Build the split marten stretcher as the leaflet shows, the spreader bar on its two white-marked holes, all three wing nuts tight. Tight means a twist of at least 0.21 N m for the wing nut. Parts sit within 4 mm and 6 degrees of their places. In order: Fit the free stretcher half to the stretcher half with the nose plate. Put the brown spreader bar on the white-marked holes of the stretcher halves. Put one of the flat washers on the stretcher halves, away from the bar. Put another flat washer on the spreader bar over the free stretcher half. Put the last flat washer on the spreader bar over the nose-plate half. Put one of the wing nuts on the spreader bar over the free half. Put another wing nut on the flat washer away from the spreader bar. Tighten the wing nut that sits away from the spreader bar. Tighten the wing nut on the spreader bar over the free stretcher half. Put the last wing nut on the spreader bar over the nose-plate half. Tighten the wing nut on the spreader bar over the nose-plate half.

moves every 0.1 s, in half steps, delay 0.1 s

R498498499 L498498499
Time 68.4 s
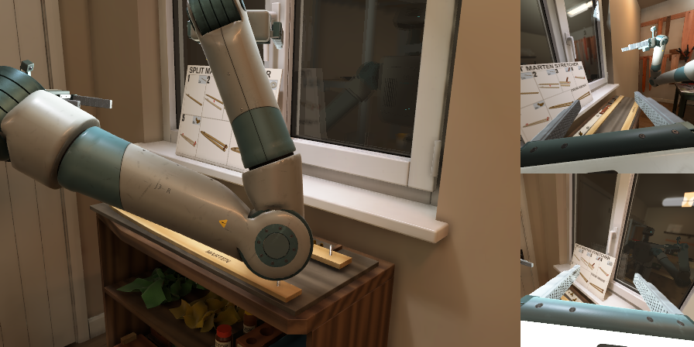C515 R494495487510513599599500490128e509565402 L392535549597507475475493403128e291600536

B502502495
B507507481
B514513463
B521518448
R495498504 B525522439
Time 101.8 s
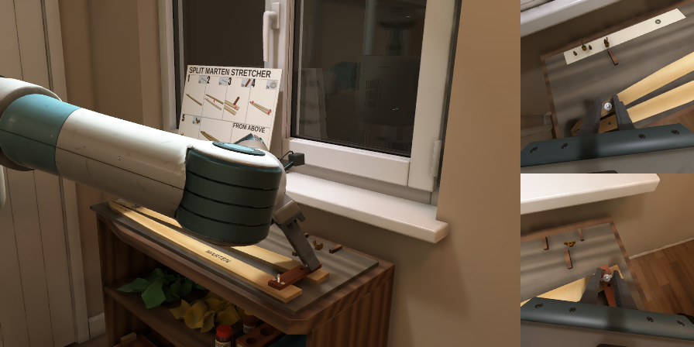C515 R530604464548586518535500406028e495537367 L414606559542587526552500415027e323571594

hold
hold
hold
R498484499
R495470504
R483456528500496500500
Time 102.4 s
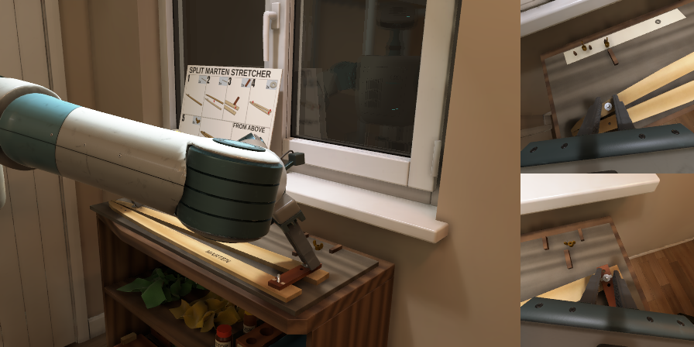C515 R530602464548586518535500406028e495536367 L414606560542587526552500415027e323571594

R469452557498490501500
R454458591499482502500
R444466613499476502500
R437478625499472502500
R434484628499470502500
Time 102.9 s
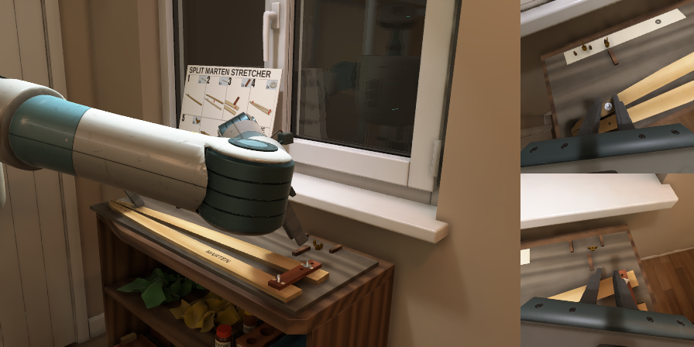C515 R523596478545586522544500410028e499537377 L414606560542587526552500415027e323571594

R432490631499468502500e528522621 L498498499
R432492631499468502500e523518620
R435496632500468500500e517516622
R432500631500468500500
R432504631502470499500
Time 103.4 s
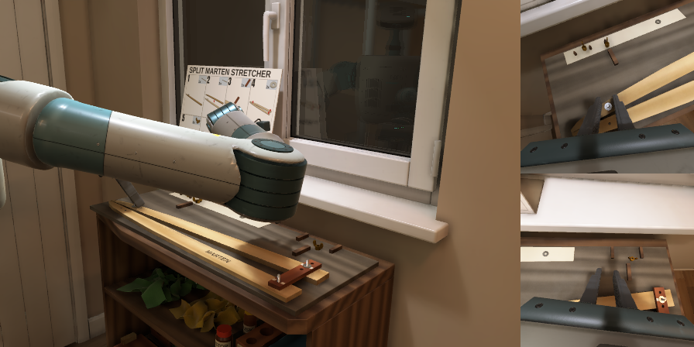C515 R510594505538587530563499422028e505542400 L414606560542587526552500415027e323571594

R432508631502470499500
R434512630502470499500
R436518629502472499500e489518618
R437524625502474499500
R440528616502478499500
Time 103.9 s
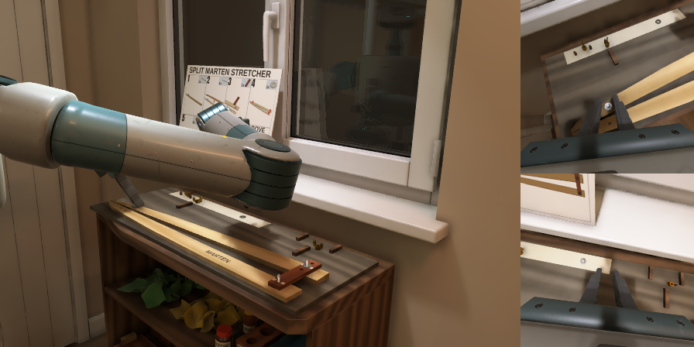C515 R497597531531587538577500437028e504547424 L414606560542587526552500415027e323571594

R452528591502484499500
R465526565502490499500
R479516535
hold
hold
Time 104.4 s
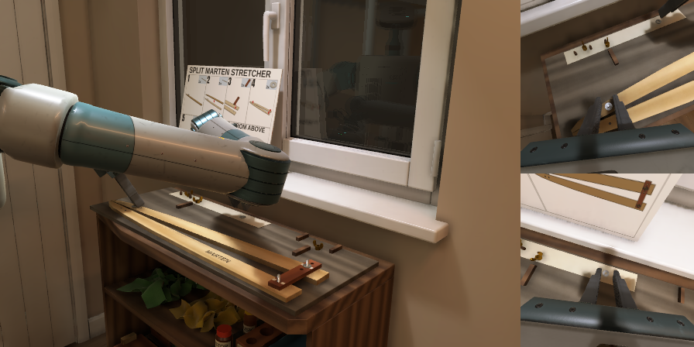C515 R489602547528587541583500444028e501550440 L414606560542587526552500415027e323571594

R498498501
hold
hold
hold
R499498498
hold
R501498498
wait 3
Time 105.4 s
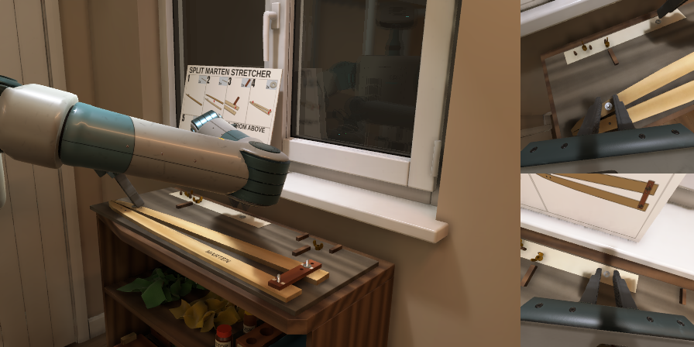C515 R489603547528587541583500444028e501551441 L414606560542587526552500415027e323571594

R503506503
R507516510
R508526514
R508530514
R507530508
R503526503
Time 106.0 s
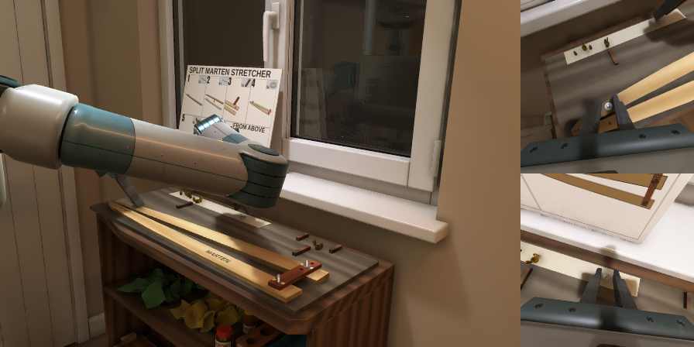C515 R491606550528587541583500444028e500552442 L414606560542587526552500415027e323571594

R500518500
hold
hold
hold
R498502499500500500496
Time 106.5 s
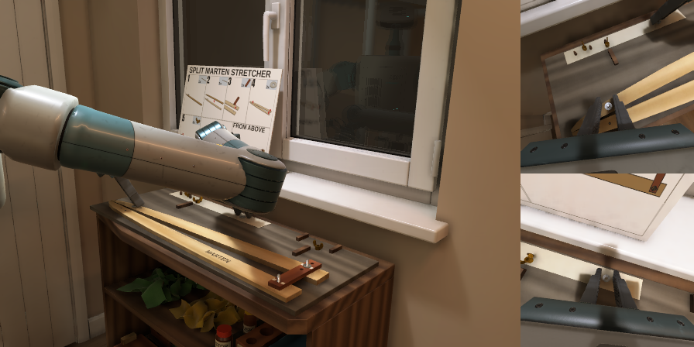C515 R491609550528587541583500444028e499554442 L414606560542587526552500415027e323571594

hold
R499502498500500500496
hold
R499502498500500500496
hold
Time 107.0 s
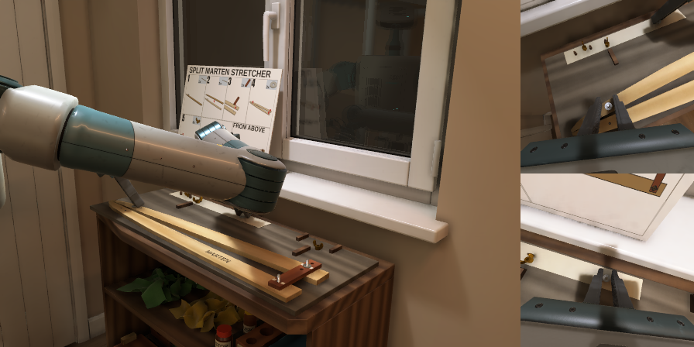C515 R491609550528587542583500444020e499554442 L414606560542587526552500415027e323571594

R499502498500500500496
hold
R499502498500500500496
R499502498500500500505
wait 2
R499488496
R499472490
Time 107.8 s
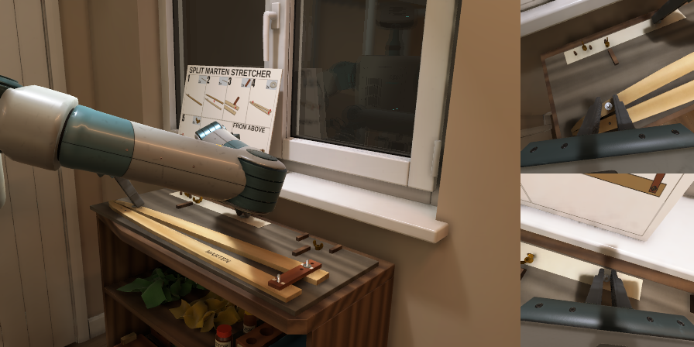C515 R491609550528586542583500444016e499554441 L414606560542587526552500415027e323571594

R504448465500506500500
R512432434498512501500
R519434401498518501500e524458434
R522444379497524503500e524462418
R524460364497528503500
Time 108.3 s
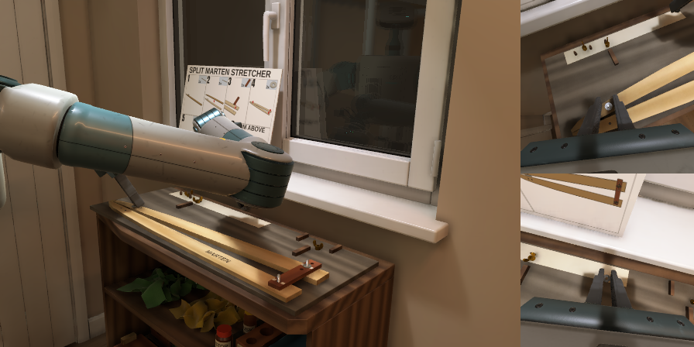C515 R493599540531587540579500439016e502550436 L414606560542587526552500415027e323571594

R526468357497530503500
R528476354496532501500
R527482352496534501500
R527488352498534501500
R527490352498534501500
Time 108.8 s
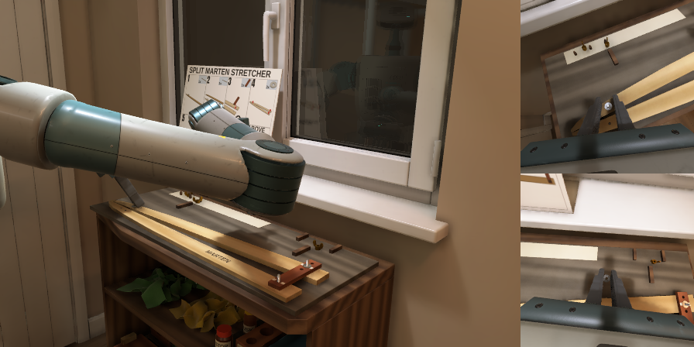C515 R499594511537588531564500423016e505545414 L414606560542587526552500415027e323571594

R527494350498532501500e488476376
R527496352498532501500e483472378
R527500352499532498500e475472374
R525504353499532498500e468472372
R525506353499530498500e460466372
